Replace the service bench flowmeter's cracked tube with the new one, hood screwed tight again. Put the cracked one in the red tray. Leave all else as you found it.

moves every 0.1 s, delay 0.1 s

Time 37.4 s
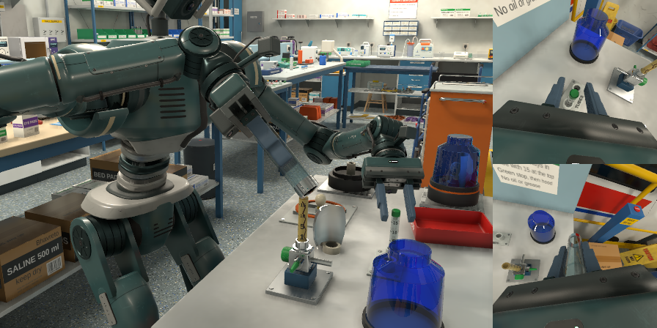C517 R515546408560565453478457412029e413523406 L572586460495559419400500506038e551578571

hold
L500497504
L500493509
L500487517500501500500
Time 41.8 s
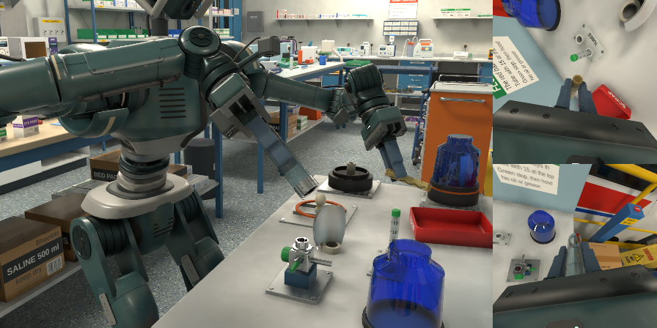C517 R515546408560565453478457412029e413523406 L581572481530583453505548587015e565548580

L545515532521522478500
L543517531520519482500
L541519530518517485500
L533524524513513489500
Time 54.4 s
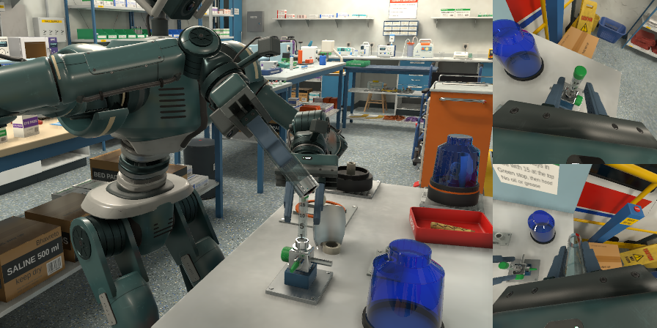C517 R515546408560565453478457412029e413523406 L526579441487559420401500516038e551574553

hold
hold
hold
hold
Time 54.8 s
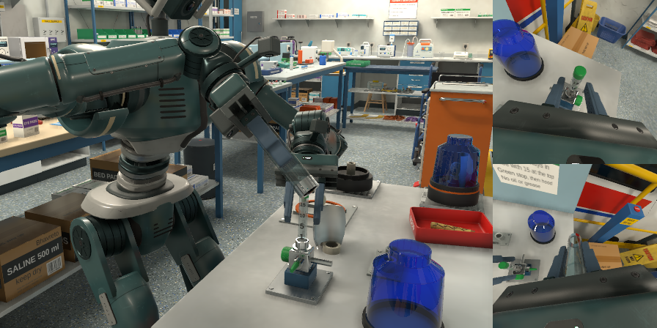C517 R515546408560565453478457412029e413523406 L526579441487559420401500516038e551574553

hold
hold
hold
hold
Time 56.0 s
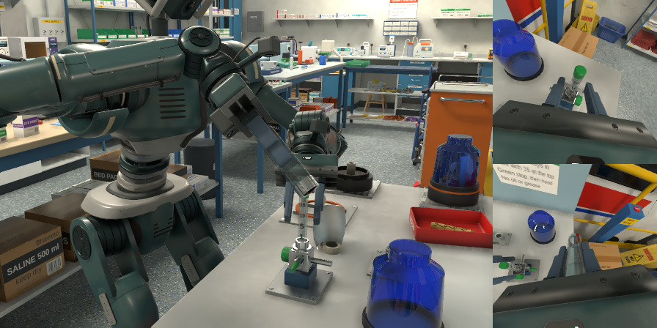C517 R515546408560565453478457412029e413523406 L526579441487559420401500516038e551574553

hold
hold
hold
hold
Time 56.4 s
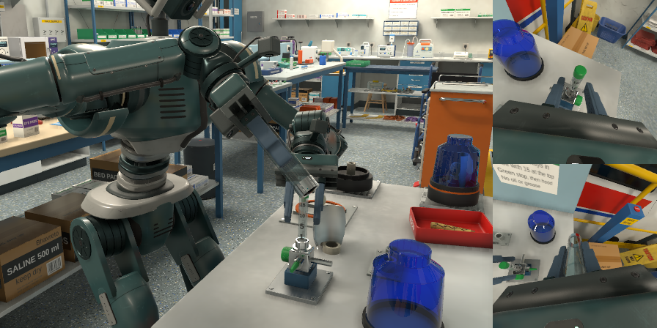C517 R515546408560565453478457412029e413523406 L526579441487559420401500516038e551574553

R502499505501500502500 L501498503
R504499511502499504500 L501495507
R508498522504497509500 L503490514
R510498531506496513500 L504486521
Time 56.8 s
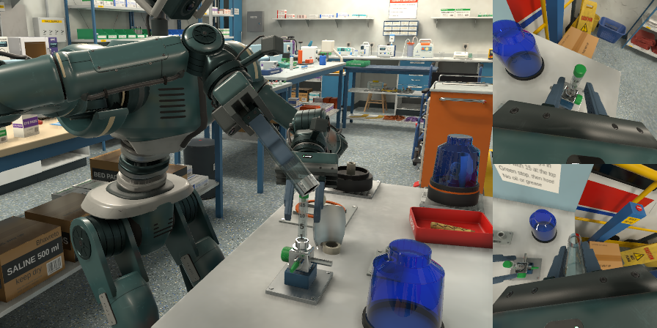C517 R516546410559567454479458412029e416522406 L526578442487559420401500516038e552573554

R512498536509495518500 L505483528
R512498537511494521500 L506482532
R510498535512492523500 L507483537
R508498534513491522500 L508484542
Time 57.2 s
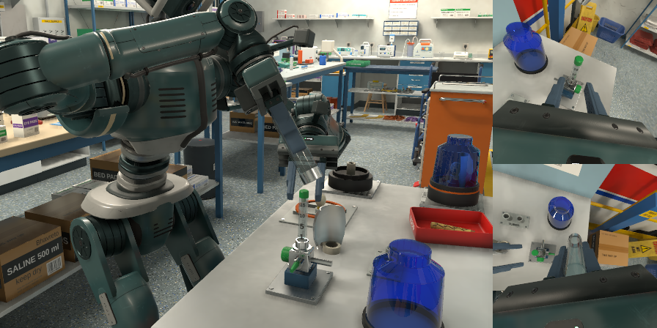C517 R521545424543584467495466406029e432515408 L528572453487559420401500516038e555571562

R507499534514491522500 L508484544
R507502532513492521500 L507485542
R506510526512493518500 L507488536
R503518518511494514500 L505491528
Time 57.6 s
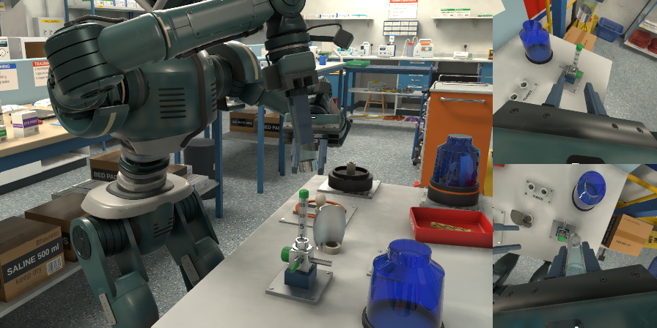C517 R524545438516598488515485402029e449511414 L531565471487559420401500516038e558567579

R500519509508496510500 L503493519
R499514503504497506500 L502496512
R500508501
L500499501
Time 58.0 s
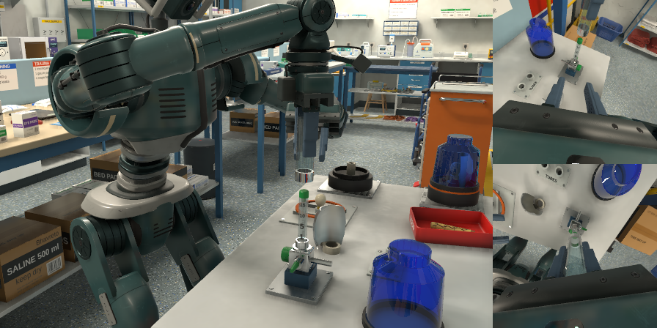C517 R524551443501600500523500403029e456515416 L532562480487559420401500516038e558564588

hold
hold
R500502499501501500500
R500506499
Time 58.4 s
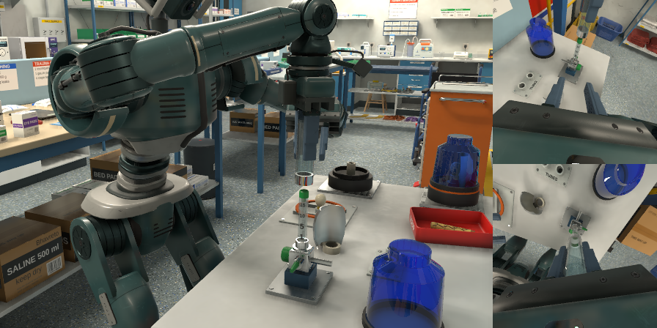C517 R525552443500600500523500403029e456515416 L532562480487559420401500516038e558563589

R500512499
R500517500
R500522500
R500524500
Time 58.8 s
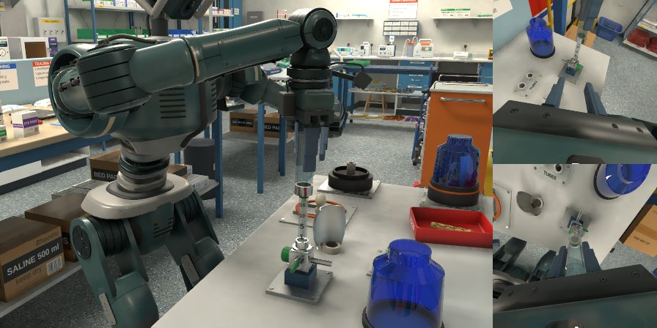C517 R524558443500600501522501403029e456518416 L532562480487559420401500516038e558563589

R500528500
R500530500e499510498
R500529500
R500525500
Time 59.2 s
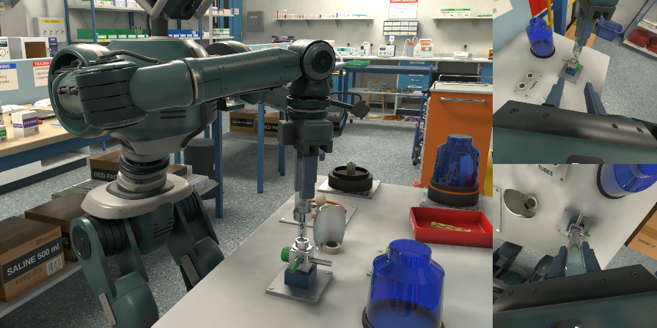C517 R524570443500600501523501403029e455523414 L532562480487559420401500516038e558563589

R500519500
R500513499
R500506500
hold
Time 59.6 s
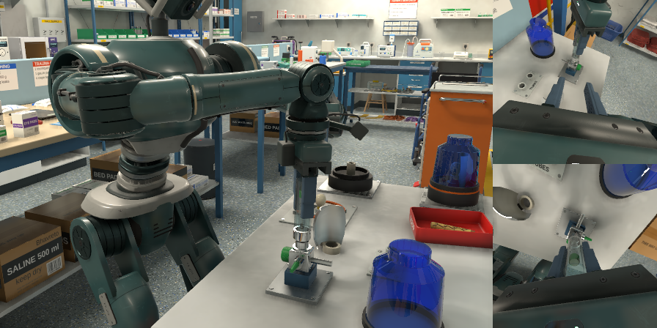C517 R524577443500600501523501403029e455526414 L532562480487559420401500516038e558563589

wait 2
R500500500
hold
R500502500
R500503500
R500504500
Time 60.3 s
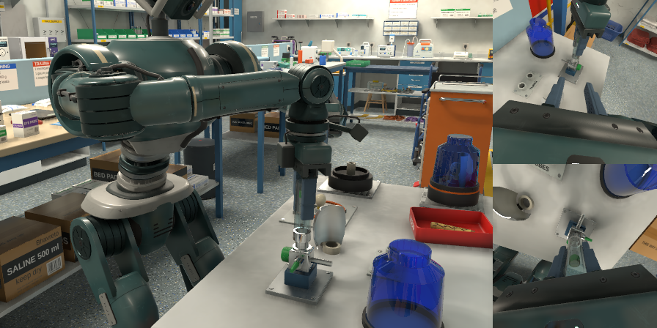C517 R524578443500600501523501403029e455527414 L532562480487559420401500516038e558563589

R500504500
R500504500
R500505500
R500505500
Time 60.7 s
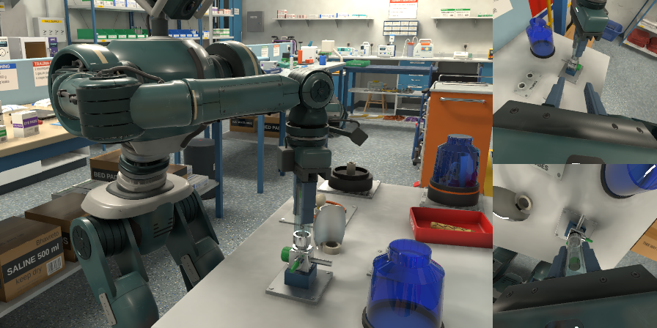C517 R524579443500600501523501403029e455527414 L532562480487559420401500516038e558563589

R500500500
hold
hold
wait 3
R500500500500502500500
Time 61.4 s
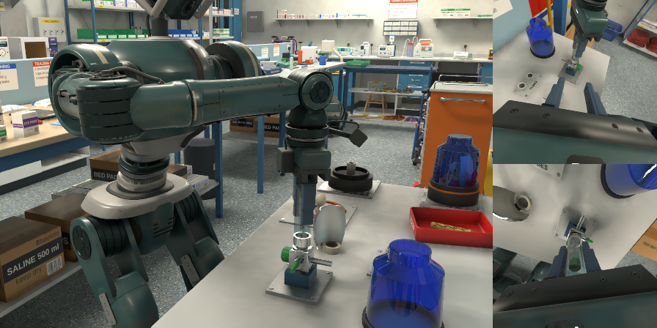C517 R524580443500600500523500403029e455528414 L532562480487559420401500516038e558563589

R500500500500514500500
R500500500500528500500
R500500500500544500500
R500500500500555500500
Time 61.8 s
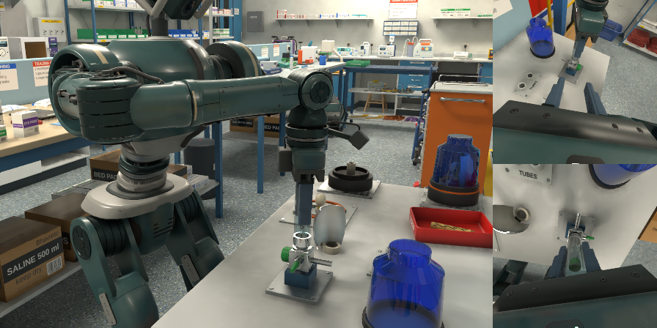C517 R524580443500600500486500401029e455528414 L532562480487559420401500516038e558563589

R500500500500561501500
R500500500500562501500
R500500500500561501500
R500500500500562501500
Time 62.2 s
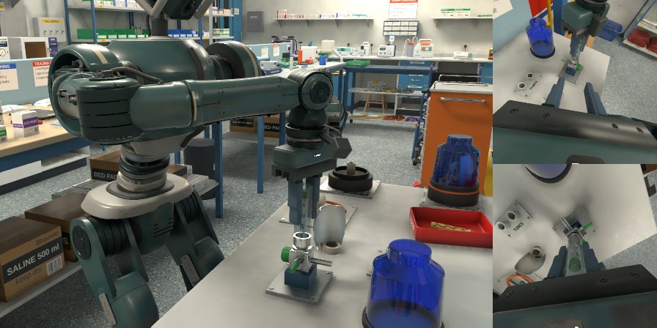C517 R524580443501600501421501438029e455528414 L532562480487559420401500516038e558563589

R500500500500563501500
R500500500500562501500e502496501
R501500500500561501500
R501500500500562501500
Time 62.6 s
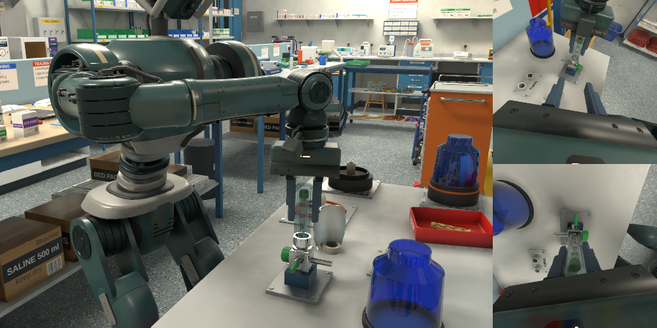C517 R524580443501600501403501523029e454527414 L532561480487559420401500516038e558563589

R501500500500562501500
R500500500500562501500
R500500500500562501500
R501500500500562501500e501495501
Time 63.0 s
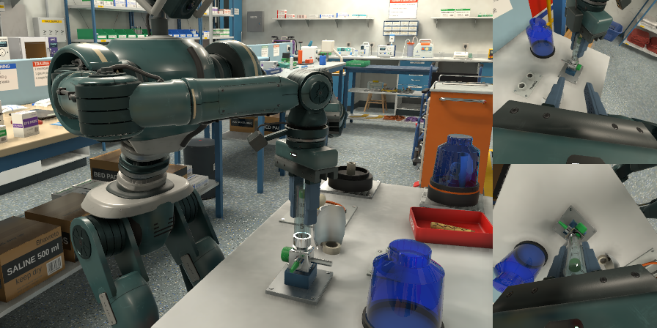C517 R524580443501600500457500590029e454527414 L532562480487559420401500516038e558563589

R501500500500562501500
R501500500500562501500
R501500500500562501500
R501500500500562501500
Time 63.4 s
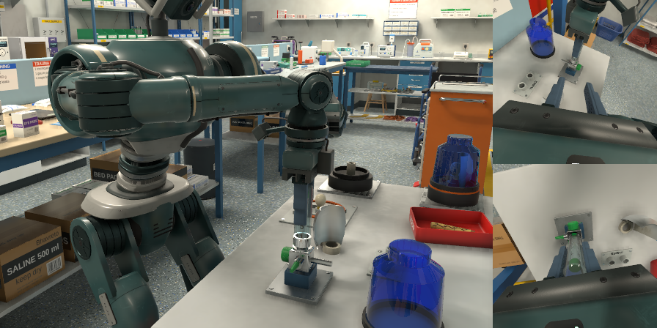C517 R524580443501600500543500590029e454525414 L532562480487559420401500516038e558563589

R501500500500562501500
R501500500500561501500
R501500500500562501500
R501500500500562501500
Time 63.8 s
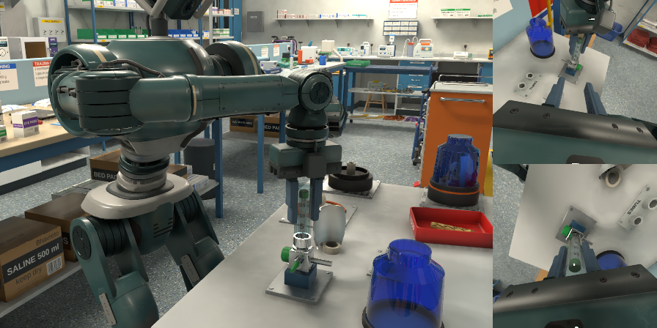C517 R524580443501600500597500523029e455525414 L532562480487559420401500516038e558563589

R501500500500561501500e501495501
R501500500500557501500
R501500500500537500500
R501500500500515500500
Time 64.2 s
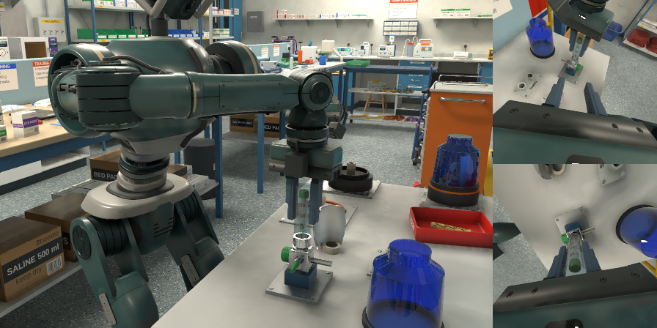C517 R524580443500600500582500443029e455524414 L532561480487559420401500516038e558563589

hold
hold
R501500500500501500510
R501500500500497500508
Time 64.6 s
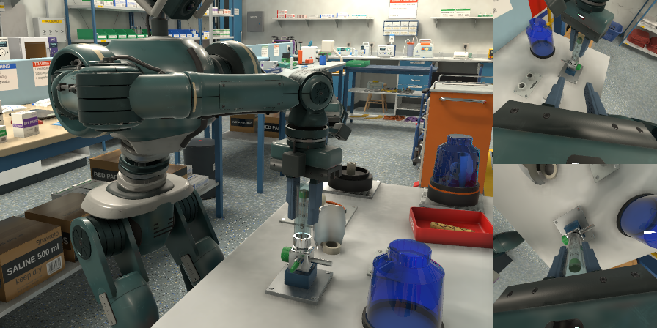C517 R524580443500600500579500438030e455524414 L532562480487559420401500516038e558563589

R500500500500476500500
R499500500501453500500
R499500500501441500500
R500500500500438500500
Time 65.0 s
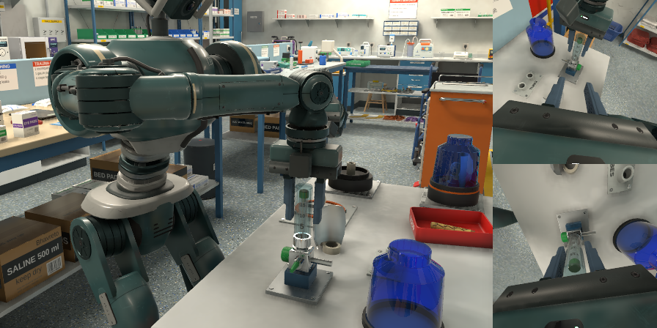C517 R524580443500600501597500477037e455524414 L532562480487559420401500516038e558563589

R500500500500438500500
R500500500500438500500
R500500500500438500500
R500500500500438500500e500500500
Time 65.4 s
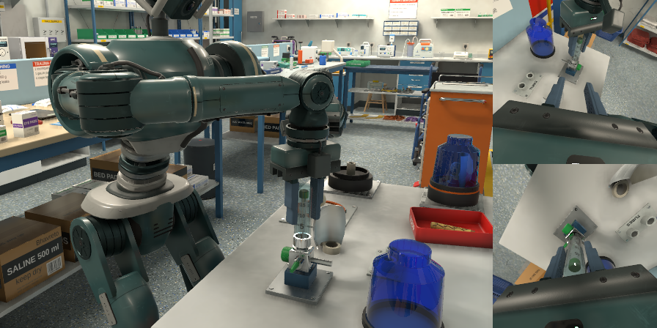C517 R524580443500600500579500561037e455526414 L532562480487559420401500516038e558563589

R500500500500438500500
R500500500501438500500
R500501501501438500500
R500501500501438500500
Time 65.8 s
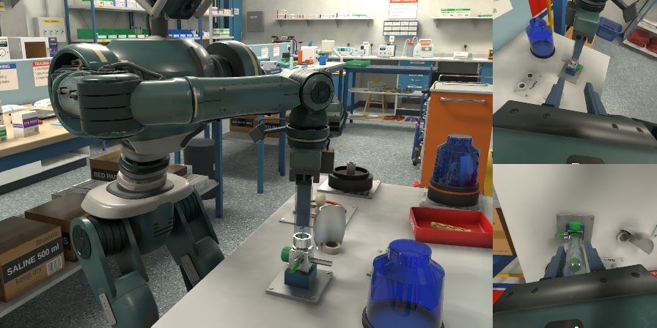C517 R524580443500600501502499600037e455526414 L532562480487559420401500516038e558563589

R500500500500438499500
R500499500500438499500
R500500500500438500500e499497500
R500500500500438500500
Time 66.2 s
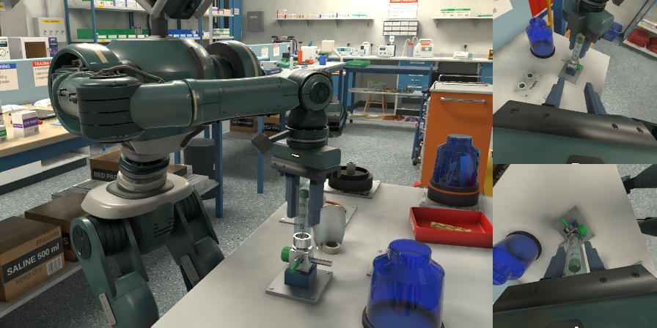C517 R524580443500600500423500564037e455527414 L532562480487559420401500516038e558563589

R501500500501438500500
R500500500501438500500
R500500500500438500500
R500500500500438500500
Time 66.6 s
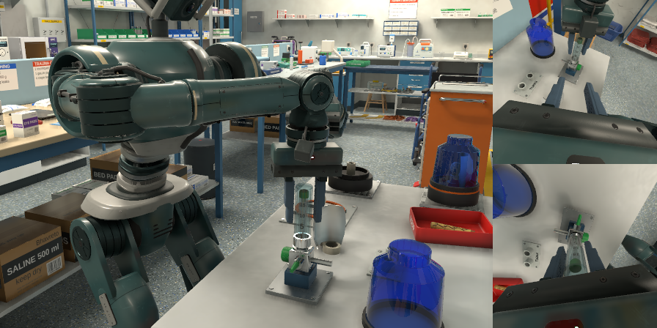C517 R525580443500600501402500481037e455527414 L532561480487559420401500516038e559564588

R500500500500438500500
R500500500500443500487
R500500500500464500500
R500500500500491500500
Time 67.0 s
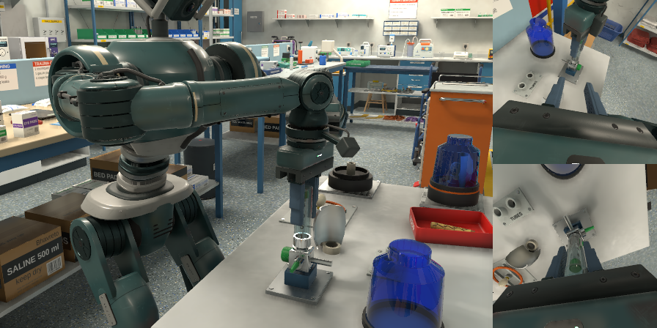C517 R524580443500600500451500413029e455528414 L532562480487559420401500516038e559564588

R500500500500523500500
R500500500500548500500e500496500
R500500500500559500493
R500500500500561500504
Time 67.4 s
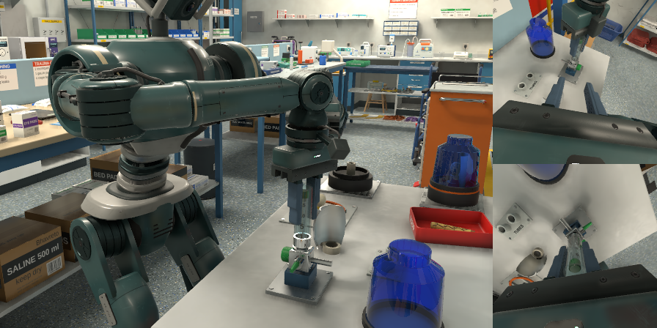C517 R524580443500600500419500442029e455528414 L532561480487559420401500516038e558564588

R500500500500562500500
R500500500500562500500
R501500500500561501500
R501500500500562501500
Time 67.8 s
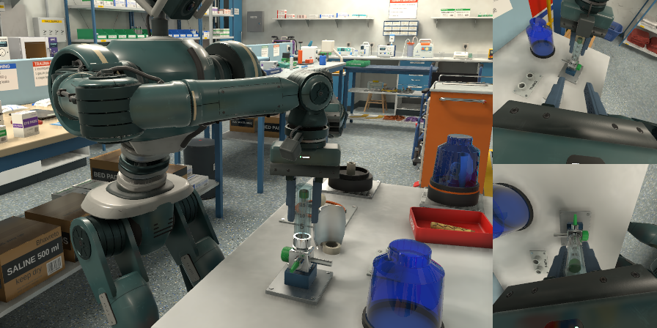C517 R524580443501600501403500525028e454527414 L532562480487559420401500516038e558563589

R500500500500562501500e502497501
R500500500500562501500
R500500500500562501500
R501500500500562501500
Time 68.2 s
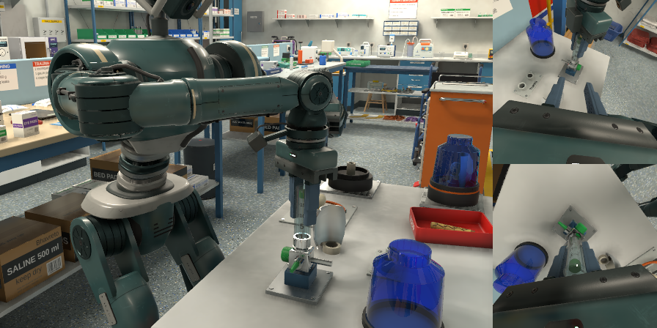C517 R524580443501600501459500591028e454527414 L532562480487559420401500516038e558563589

R501500500500562501500
R501500500500562501500e501495501
R501500500500561501500
R501500500500561501500
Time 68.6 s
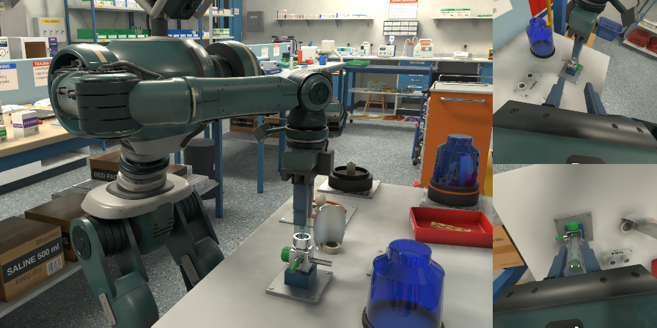C517 R524580443501600500545499589029e454526414 L532562480487559420401500516038e558563589

R501500500500561501500
R501500500500562501500
R501500500500562501500
R501500500500561501500
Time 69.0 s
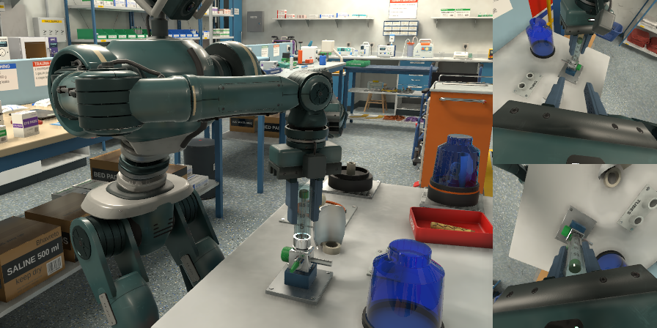C517 R524580443501600500598499522028e454525414 L532562480487559420401500516038e558563589

R500500500500562501500
R500500500500558501500
R500500500500538501500
hold
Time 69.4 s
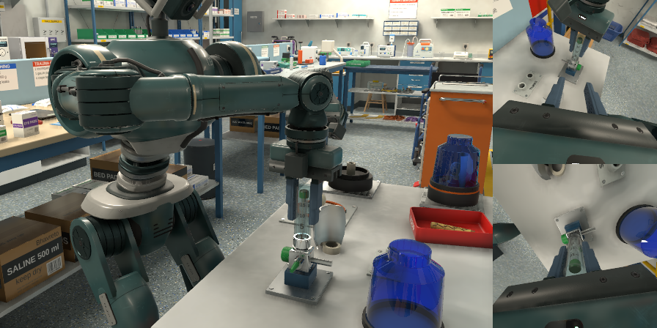C517 R524580443500600500580500440028e455525414 L532562480487559420401500516038e558563589

hold
hold
R500500500500501500510
R500500500500498500509
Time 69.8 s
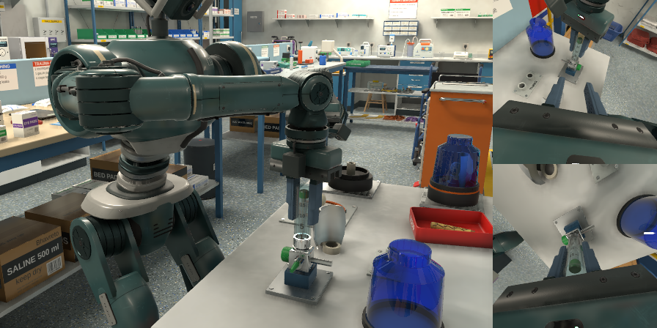C517 R524580443500600500579500439029e455524414 L532562480487559420401500516038e558564589

R500500500500477501500
R500500500500453501500e502499501
R500500500501441500500
R500500500501438500500
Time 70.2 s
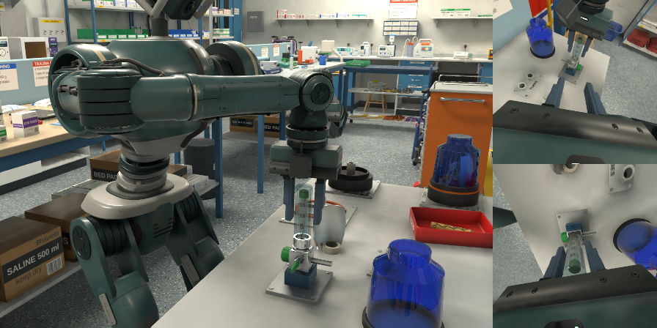C517 R525580443500600500597500478037e455525414 L532562480487559420401500516038e558563589

R500501500500439500500
R500500500500438500500
R500500500500438500500
R500500500501438500500
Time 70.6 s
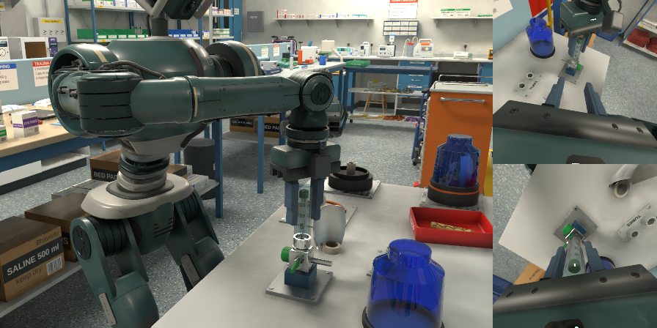C517 R524580443500600500579500561037e455526414 L532562480487559420401500516038e558563589

R500500500501438500500
R500500500500438500500e500500500
R500500500500438499500
R500500500500438500500
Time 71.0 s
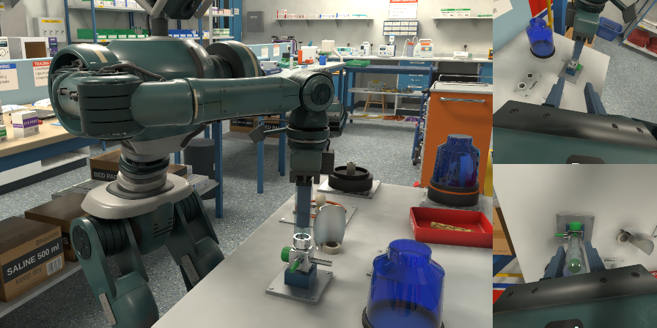C517 R525580443500600500490500600037e455526414 L532562480487559420401500516038e558563589

R500500500501438500500
R500500500501438500500
R500500500500439500500
R500500500500439500500e499497500
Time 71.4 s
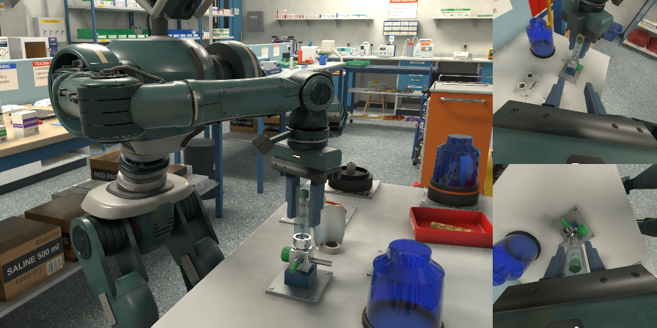C517 R524580443500600501423500564037e455527414 L532562480487559420401500516038e558563589

R500500500501439500500
R500500499501439500500
R500500500501438500500
R500500500500437500500
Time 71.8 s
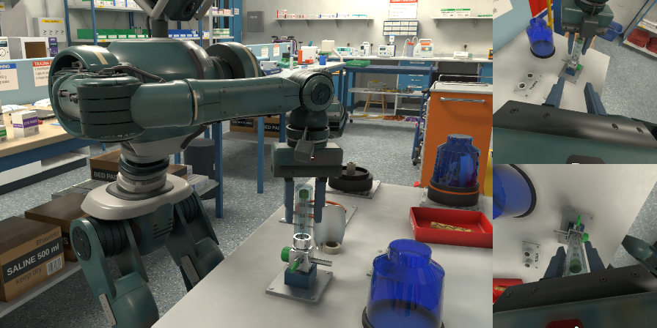C517 R524580443500600501402500481037e455527414 L532561480487559420401500516038e559564588

R500500500500438499500
R500500500500443500486
R500500500500464500500
R500500501500491500500
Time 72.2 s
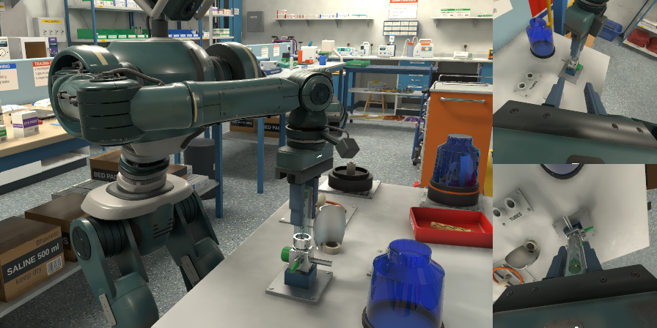C517 R525580443500600500448500414029e455528414 L532562480487559420401500516038e559564588

R500500500500523500500
R500500500500547500500e500496500
R500500500500559500493
R500500500500562500504
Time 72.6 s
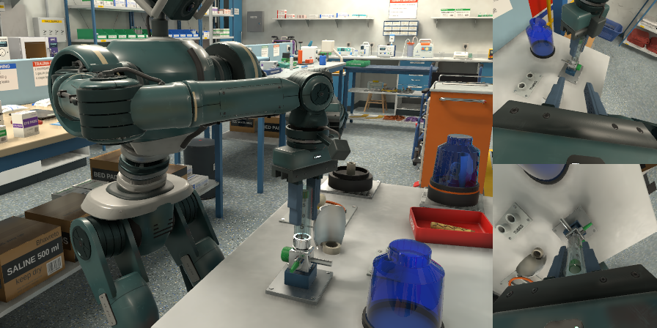C517 R524580443500600500419500442029e455528414 L532561480487559420401500516038e558564588

R500500501500561500500
R500500501500562500500
R500500501500561500500
R501500501500561501500
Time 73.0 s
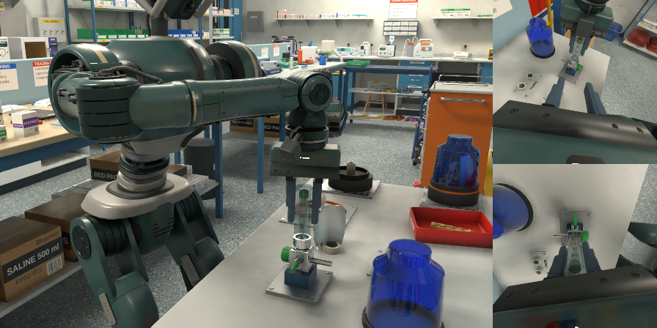C517 R524580443501600501403500526029e454527414 L532562480487559420401500516038e558563589

R501500500500561501500
R501500500500561501500e501495501
R501500500500561501500
R501500500500562501500
